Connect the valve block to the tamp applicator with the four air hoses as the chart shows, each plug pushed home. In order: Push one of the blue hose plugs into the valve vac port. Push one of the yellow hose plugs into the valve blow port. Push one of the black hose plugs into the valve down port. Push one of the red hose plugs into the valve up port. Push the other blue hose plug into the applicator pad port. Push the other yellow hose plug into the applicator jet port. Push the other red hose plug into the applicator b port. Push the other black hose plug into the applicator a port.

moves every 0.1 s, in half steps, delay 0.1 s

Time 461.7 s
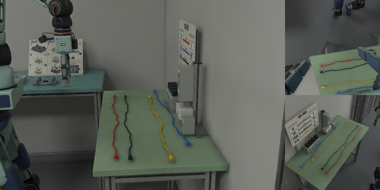C517 R424584567500600500483500599138e352478603

hold
B504502500
B513506500
B525511500
B537516500
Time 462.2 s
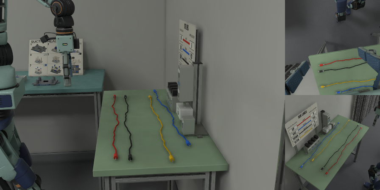C517 R427584569500600500483500599138e354478605

B546520500
B553524499
B556525499
B556524500
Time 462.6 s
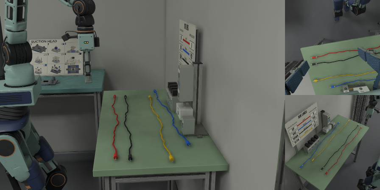C517 R446584582500600500483500599138e372478616

B553523500
B546521500
B538517500
B528512500
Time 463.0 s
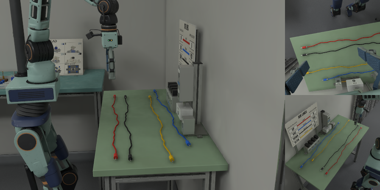C517 R467584595500600500483500599138e393478629

B515507500
hold
hold
hold
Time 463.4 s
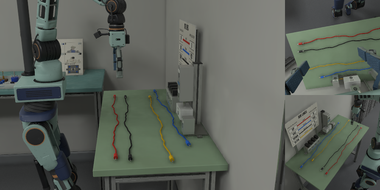C517 R472584599500600500483500599138e400478634

hold
hold
hold
hold
R505504517501496498494
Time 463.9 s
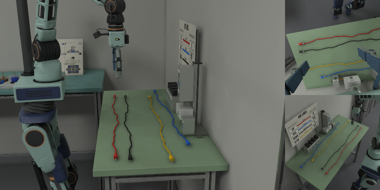C517 R471584598500600500483500599138e400478634

R511510537500490497481
R518518561499482494500
R523524580503478492475
R526526592503474492500
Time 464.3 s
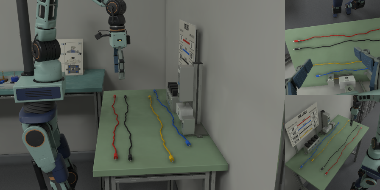C517 R474586606502600500476500597119e399477636

R528528596502472491477
R529528599505474491500
R529528599506474492480
R528528596505472491500
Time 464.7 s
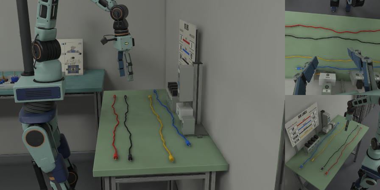C517 R480592627508600503457500590090e400477639

R530528598505472491482
R529528599506474492500
R530528598509474492483
R530528598509472492500
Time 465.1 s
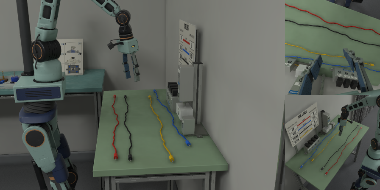C517 R486598648512599509440501580066e406478639

R531528596506474492485
R531528599508474493500e553520488
R530528598508474493489
R529528595509474492500
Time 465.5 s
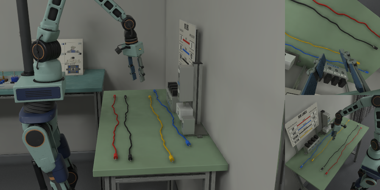C517 R493605670515598517425500566046e416482638

R530528598511474493493
R531528599509474495500
R531528596509476495496
R530528598509476495500
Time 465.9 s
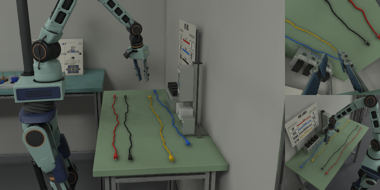C517 R499611691514596526413500550033e430489639

R531528596509474495500
R531528596509474495500
R531530596511476496500
R532528594510476497500
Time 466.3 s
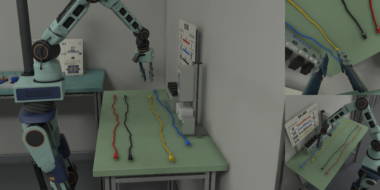C517 R506617713511593534405500532029e444499643

R532528594510476497500
R531528596511476496500
R531530596511476496500
R529530595510476497500
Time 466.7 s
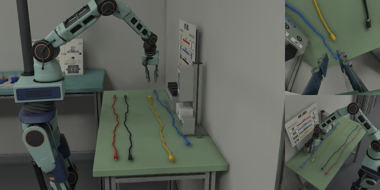C517 R512624734505590542401499514029e457514650

R528534594510476497500
R523542584508476499500
R515548571506478499500
R507544549504484498500
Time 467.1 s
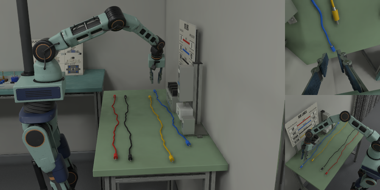C517 R518632754497588548400499495029e467533661

R500536528504488498500
R500520510
hold
hold
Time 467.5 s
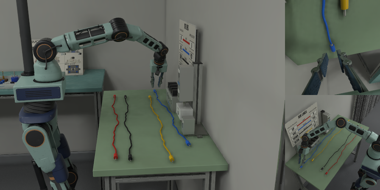C517 R519639762492586550401500485029e469545667

hold
hold
R500502500
R498506499
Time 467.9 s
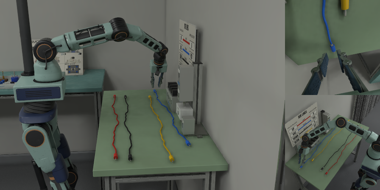C517 R519639761493586550401500485029e469544667

R498510499
R498512499
R498512499
R497512498
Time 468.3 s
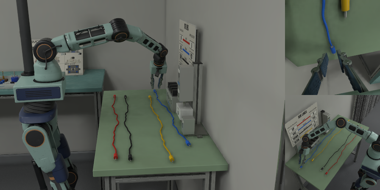C517 R518641761493586550401500485029e469545667

R497510498497502500500
R497510498
R497510500500500500500
R498510499
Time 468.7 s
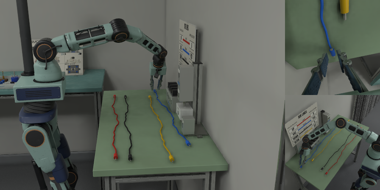C517 R518644761493587549401500486029e469545667

R501508498
R500508500
R500508500
R500506500
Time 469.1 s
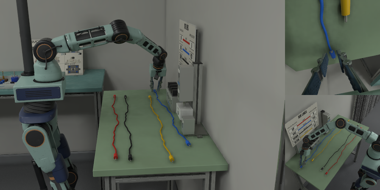C517 R518646761493587549401500486029e470547667

R500506500
R500506500
R500508500
R500506500
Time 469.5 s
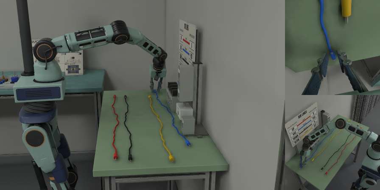C517 R518647761493587549401500486029e470548667

R498506499
R500506500
R500506500
R500500500500500500497
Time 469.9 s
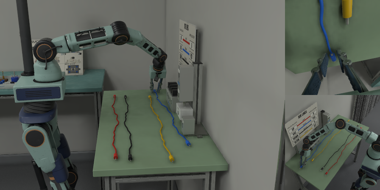C517 R518648761493587549401500486029e470549667

hold
hold
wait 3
R498502506500502500500
R498504512500502500474
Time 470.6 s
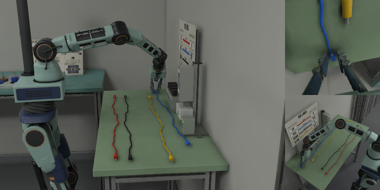C517 R518648761493587549401500486026e470548667

R497504510
hold
hold
hold
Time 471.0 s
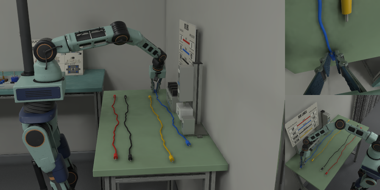C517 R517648762493587549401500487015e470549668

hold
hold
hold
R500486500500504500500
R497464498500510500500
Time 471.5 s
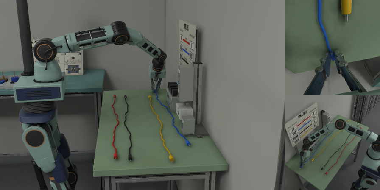C517 R517648762493587549401500487014e470549668

R492434491501518498500
R482416484500526500500
R473410473499532502500
R466410468499534502500
